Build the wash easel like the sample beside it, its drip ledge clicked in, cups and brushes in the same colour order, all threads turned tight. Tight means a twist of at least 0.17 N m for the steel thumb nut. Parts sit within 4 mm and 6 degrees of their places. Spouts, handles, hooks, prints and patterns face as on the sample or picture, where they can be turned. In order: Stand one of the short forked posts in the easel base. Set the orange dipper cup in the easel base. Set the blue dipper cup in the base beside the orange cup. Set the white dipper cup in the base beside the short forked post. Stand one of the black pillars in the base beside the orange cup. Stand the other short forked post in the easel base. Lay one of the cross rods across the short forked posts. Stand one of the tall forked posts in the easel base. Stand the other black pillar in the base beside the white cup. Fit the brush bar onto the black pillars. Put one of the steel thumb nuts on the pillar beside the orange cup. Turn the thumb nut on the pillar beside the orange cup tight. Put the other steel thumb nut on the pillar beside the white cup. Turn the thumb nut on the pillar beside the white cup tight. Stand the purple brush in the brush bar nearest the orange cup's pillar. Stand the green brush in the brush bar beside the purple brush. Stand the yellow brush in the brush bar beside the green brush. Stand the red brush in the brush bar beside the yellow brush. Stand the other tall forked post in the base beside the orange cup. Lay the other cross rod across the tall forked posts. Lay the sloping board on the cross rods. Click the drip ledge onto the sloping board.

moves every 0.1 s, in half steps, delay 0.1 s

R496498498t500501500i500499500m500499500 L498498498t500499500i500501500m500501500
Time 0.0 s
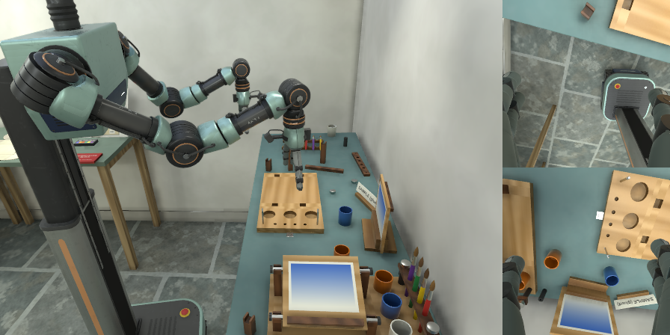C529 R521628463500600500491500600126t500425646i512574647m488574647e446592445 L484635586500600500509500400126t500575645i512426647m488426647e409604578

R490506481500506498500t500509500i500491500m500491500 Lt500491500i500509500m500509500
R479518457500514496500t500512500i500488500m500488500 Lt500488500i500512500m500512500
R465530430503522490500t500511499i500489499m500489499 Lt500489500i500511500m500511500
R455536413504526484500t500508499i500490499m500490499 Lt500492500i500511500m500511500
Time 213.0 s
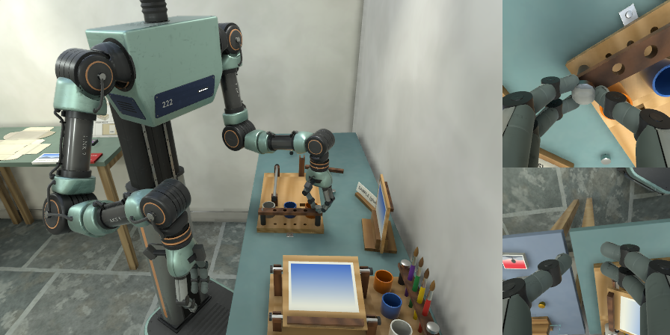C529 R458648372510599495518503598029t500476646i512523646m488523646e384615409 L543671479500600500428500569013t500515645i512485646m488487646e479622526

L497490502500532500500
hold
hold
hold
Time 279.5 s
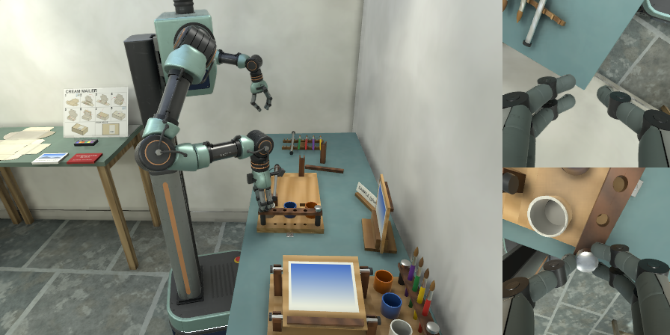C529 R497671484499600501533501406013t500483644i512513646m488513646e426600449 L506648672514599506407515465022t500520646i512481647m488481646e422574688

R500496502500506498500
R500496502498528498500
R500496502498548500500m500473485
R500496502500540500500
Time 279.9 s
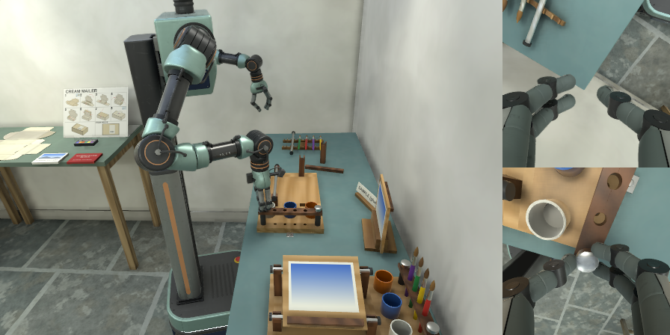C529 R497671484500600500521500402013t500483644i512513646m488513646e426600450 L506648672514599506407515465022t500520646i512481647m488481646e422574688

hold
hold
hold
R502496500500548500500
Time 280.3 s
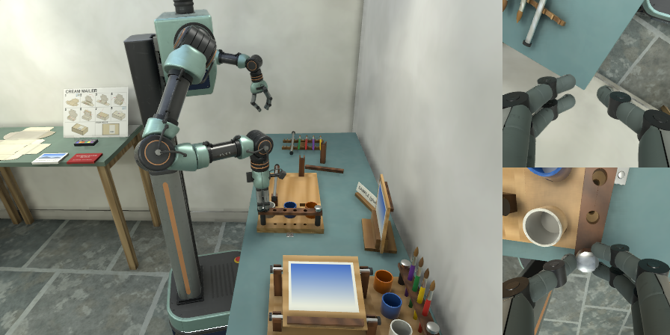C529 R497671484500600500509500400013t500483644i512513646m488513646e426600450 L506648672514599506407515465022t500520646i512481647m488481646e422574688

R502496500500588500500
R502496500500572500500
R502496502500534500500
hold
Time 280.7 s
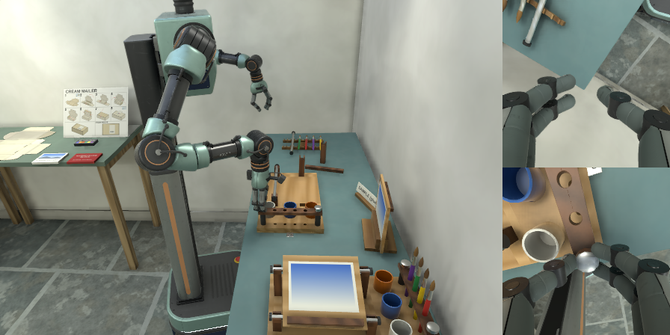C529 R497671484500600500469500405013t500483644i512513646m488513646e426600449 L506648672514599505407515465022t500520646i512481647m488481646e422574688

hold
R502496502500498498500t500522490i500480492m500478490
R502496502500496498500t500508497i500493497m500492497
R502496500500492500500t500499500i500501500m500501500
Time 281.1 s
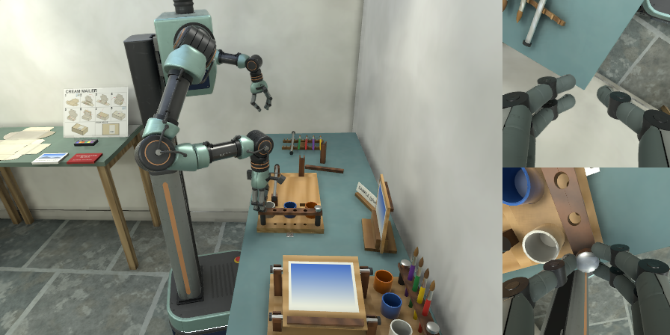C529 R497671484500600501466500406014t500483644i512514646m488514647e426600450 L506648672514599506407515465022t500520646i512481647m488481646e422574688

R502496500500486500500t500498500i500501500m500502500
R500498500500470500500t500497500i500502500m500502500
R500498500500452500500t500497500i500501499m500502499
R498498500500420500500t500498500i500501499
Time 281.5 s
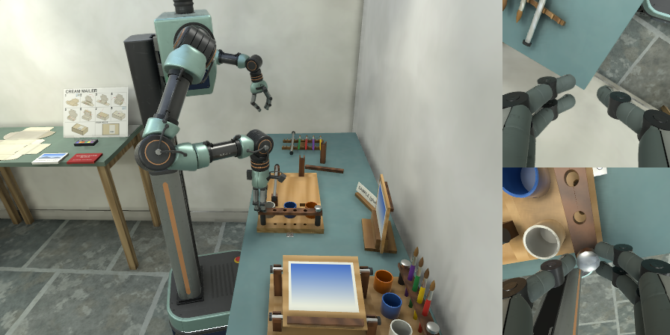C529 R497671484500600501476500403020t500480644i512517647m488517647e426600449 L506648672514599505407515465022t500520646i512481647m488481646e422574688

R498498498500394500500t500501500
R498498498500382500500t500503500
R498500498500380500500
R498500498500378500500
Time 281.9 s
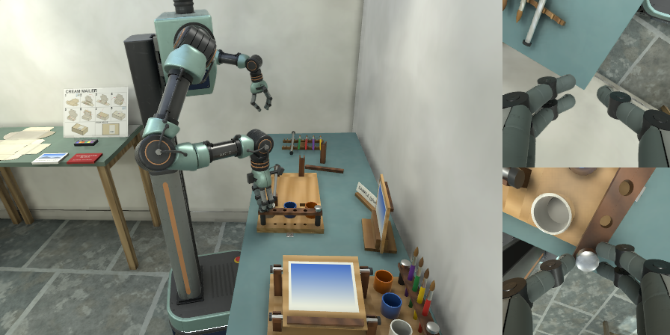C529 R497670484500600500550500414021t500480644i512518646m488518646e426600449 L506648672514599505407515465022t500520646i512481647m488481646e422574688

R496500497500378500500
R496500497500378500500t500501499
R497500495500380500500
R499498496500378500500
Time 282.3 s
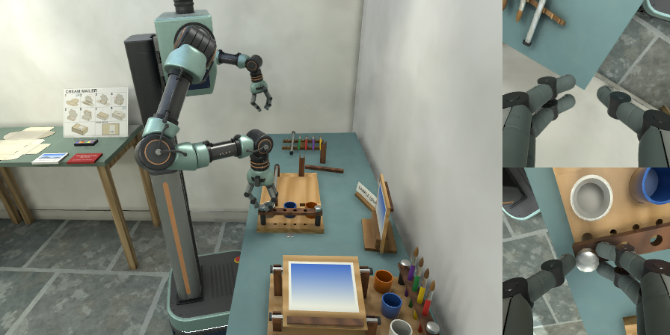C529 R496671484500600500598500481020t500481644i512518646m488518646e426600450 L506648672514599505407515465022t500520646i512481647m488481646e422574688

R501498496500380500500t500501499
R500500498502378500500
R500500498500376500500t500502500
R501498496500380500500
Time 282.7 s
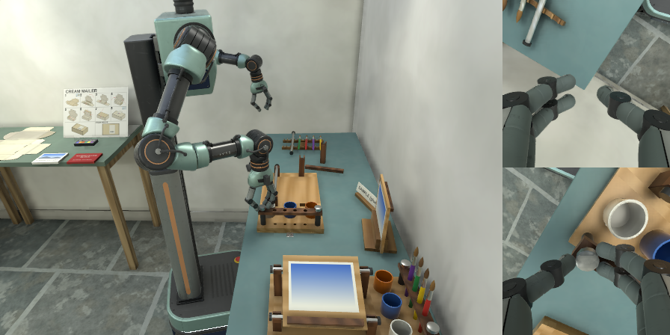C529 R496671484500600500578500562020t500481643i512518646m488518646e426599449 L506648672514599505407515465022t500520646i512481647m488481646e422574688

R502498498500380500500
R502500498500380500500
R502500500500376500500i500499500
R500498500500378500500
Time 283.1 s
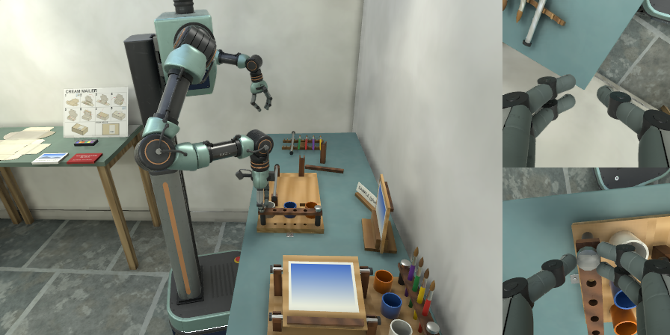C529 R497671483500600500505500600020t500481644i512519646m488518646e427599449 L506648672514599505407515465022t500520646i512481647m488481646e422574688

R500498500500378500500
R500500500500378500500
R502500500500378500500
R500500500500378500500
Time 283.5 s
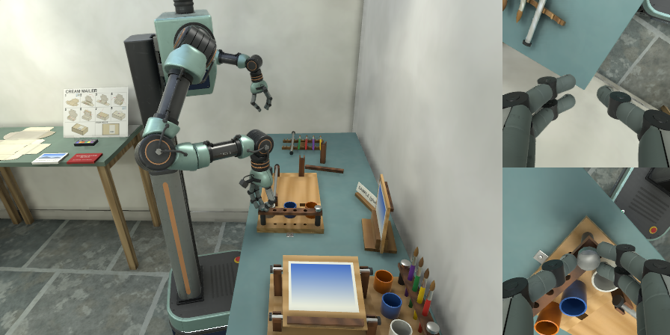C529 R497671483500600500429500570020t500482644i512519647m488518646e427599449 L506648672514599505407515465022t500520646i512481647m488481646e422574688

R500498500500376500500i500498499
R498498500500376500500t500499500
R498498500500388500500i500497499
R498500500500424500500
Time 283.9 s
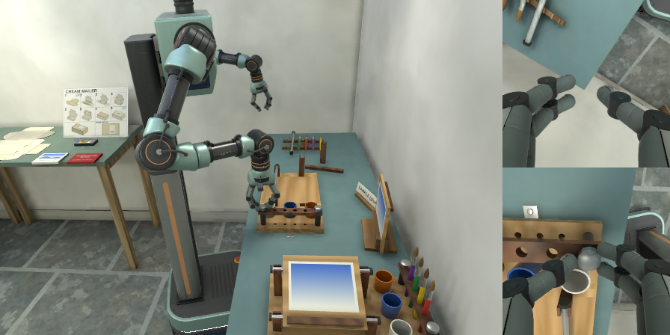C529 R497670484500600500400500503020t500482644i512519646m488518646e427599449 L506648672514599505407515465022t500520646i512481647m488481646e422574688

R500500498500470500500
hold
Ri500497499m500499500
Rt500501502i500499500m500501501
Rt500504500i500495499m500495499
R500498498500506500500t500514494i500487495m500487495
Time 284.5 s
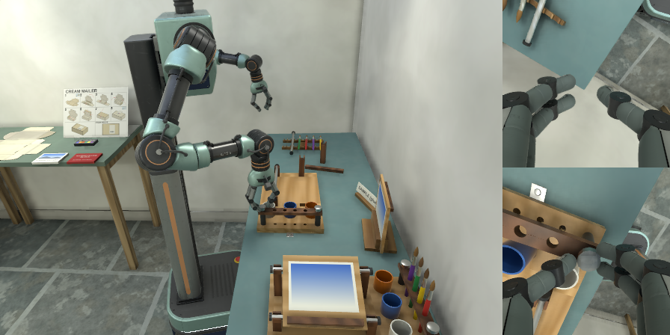C529 R497671484500600500405500470020t500481644i512519646m488518647e427600449 L506648672514599505407515465022t500520646i512481647m488481646e422574688

R500500498500520500500t500517492i500484494m500484494
R500500498500540500500t500513494i500488496m500488495
R500498498500572500500m500487496
R498498498500600500500t500511496m500488496
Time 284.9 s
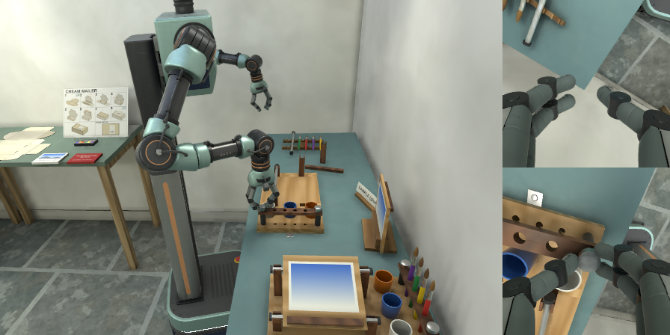C529 R497671484500600500401500483015t500484644i512516646m488517646e427600449 L506648672514599505407515465022t500520646i512481647m488481646e422574688

R498498498500614498500t500507498i500493498m500491498
R498498498500620498500t500505498i500494498m500492498
R498498498500620500500t500505498m500493498
R500500498500622500500i500494499
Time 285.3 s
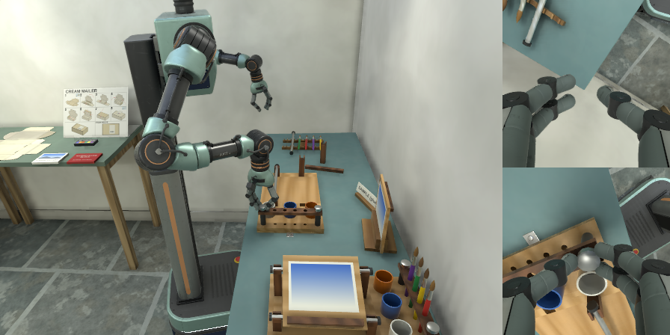C529 R497670483500600500416500555016t500483644i512516646m488516646e427599448 L506648672514599505407515465022t500520646i512481647m488481646e422574688

R500500498500622500500i500495499m500494498
R498498498500622500500
R498498498500620500500i500494498
R498500500500620500500
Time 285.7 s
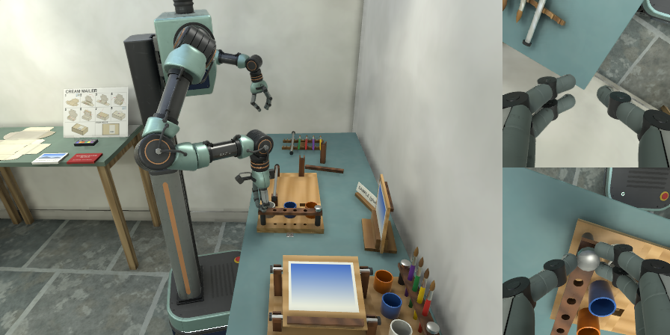C529 R497671483500600500476500597017t500483644i512517646m488516646e427599448 L506648672514599505407515465022t500520646i512481647m488481646e422574688

R498500500500620500500t500505498i500495498m500495498
R498498500500620500500
R500498500500618500500t500505499i500496499m500496499
R500500500500620500500t500507498i500495498m500494498
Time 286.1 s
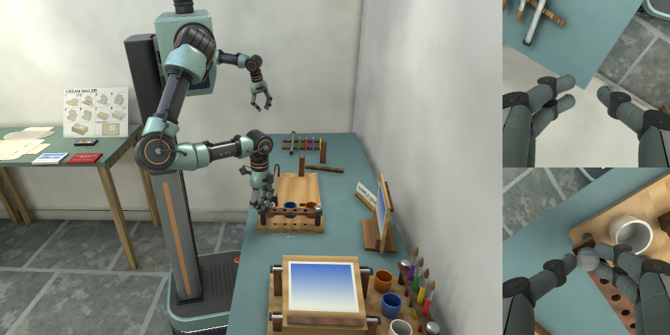C529 R496671483500600500564500577017t500482644i512516646m488516646e426599448 L506648672514599505407515465022t500520646i512481647m488481646e422574688

R500500500500620500500t500505498i500496499m500496499
R500498500500618500500t500505498
R500498500500620500500t500506498
R500500500500622500500t500504498i500498499m500497499
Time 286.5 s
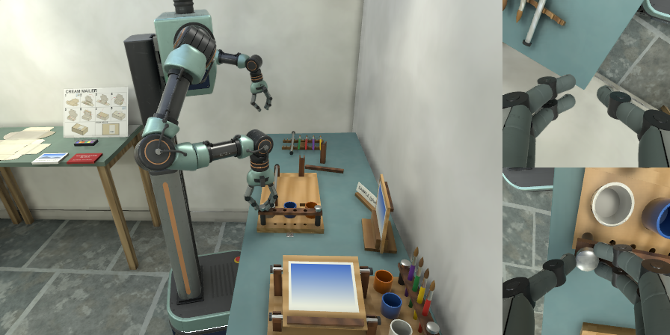C529 R496671484500600500599500514017t500482645i512516646m488516646e426599449 L506648672514599505407515465022t500520646i512481647m488481646e422574688

R500500500500618500500
R500498500500618500500t500504499
R500498500500618500500t500506498i500497499
R502498500500620500500t500508498i500496499m500495498
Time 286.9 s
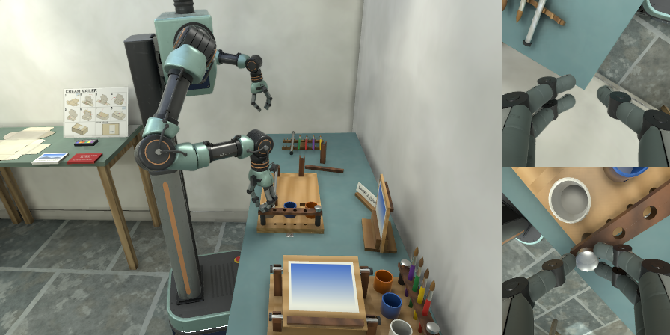C529 R496671484499600500569501428017t500481645i512516646m488516646e426599449 L506648672514599505407515465022t500520646i512481647m488481646e422574688

R502498500500620500500
R502498500500620500500t500508497i500495498m500494498
R502498500498622500500
R502500498498620500500t500506498i500495499
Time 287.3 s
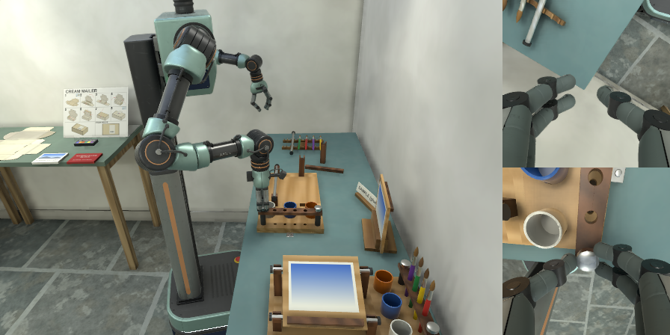C529 R497671484500600501493501400016t500482645i512516646m488516646e427600449 L506648672514599505407515465022t500520646i512481647m488481646e422574688

R502498498500620500500i500496499m500494498
R500498498500588498500
R500498500500542498500t500505498m500495498
R500498500500510500500t500504499i500496499
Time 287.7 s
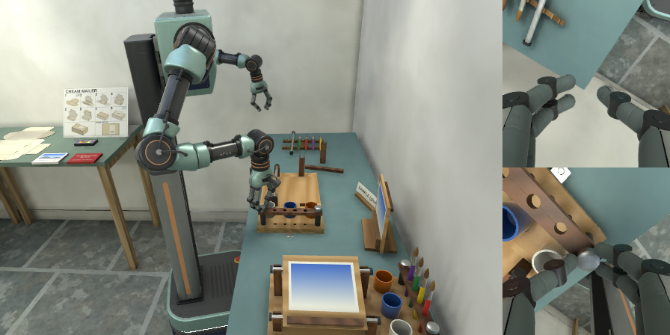C529 R497671484500600500425500434017t500483645i512516646m488517646e427600449 L506648672514599505407515465022t500520646i512481647m488481646e422574688

Rt500503499i500497499m500496499
hold
R500500500500498500500t500501499i500499499m500498499
R500500500500496500500t500499500i500501500m500500499
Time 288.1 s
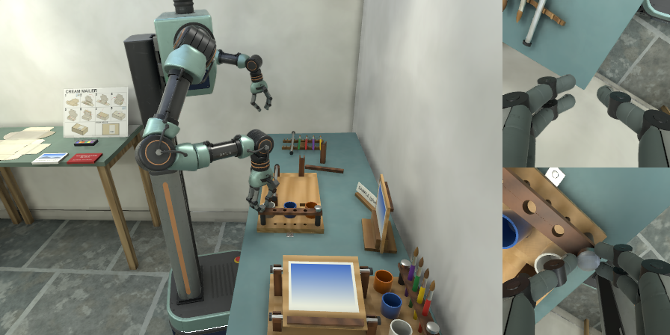C529 R497671484500600500422500437017t500482645i512516646m488517647e427600450 L506648672514599505407515465022t500520646i512481647m488481646e422574688

R500498500500484500500t500498500i500501500m500501500
R500498500500468500500t500497500i500503500m500503500
R498500500500436500500
R498500500500404500500t500499500
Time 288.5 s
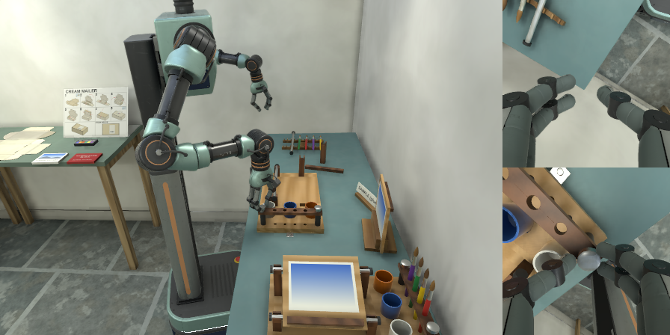C529 R497670484500600500430500429021t500480645i512519647m488519647e427600450 L506648672514599505407515465022t500520646i512481647m488481646e422574688

R496500499500382500500
R496498499500376500500i500501500m500501500
R496498499502378500500t500499500i500501500
R496500499502376500500t500498501i500501500
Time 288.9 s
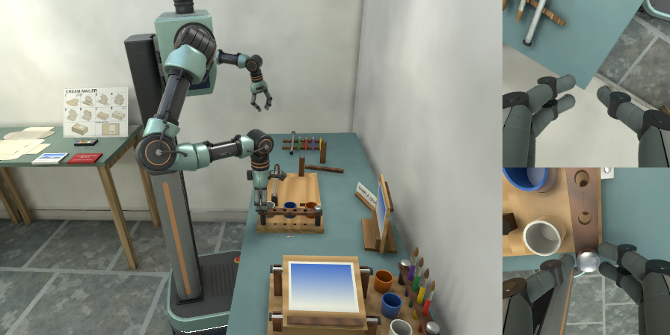C529 R497671484500600500497500400024t500479645i512520646m488521647e426600450 L506648672514599505407515465022t500520646i512481647m488481646e422574688

R496500497500378500500
R496500497500376500500
R498498498500378500500
R498500498500378500500
